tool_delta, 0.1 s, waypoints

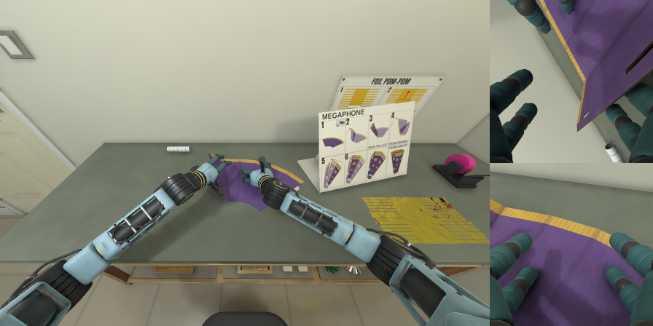R 38 495 495, -26 38 89, 96 -1 28, 69, tips 19 -43 131, 19 42 131, -19 43 131, -19 -43 131. L -97 454 456, 36 45 81, -53 82 -22, 70, tips 18 43 131, 19 -43 131, -19 -43 131, -19 43 131. Base. Head 0 43. Camera 523, 0 68 73, 100 0 0

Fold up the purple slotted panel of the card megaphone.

R493498503499498497499t500500500i500500500m500500501r500486499 L502475492497502497499t500500500i500500499m500500499r500500499 B500500500
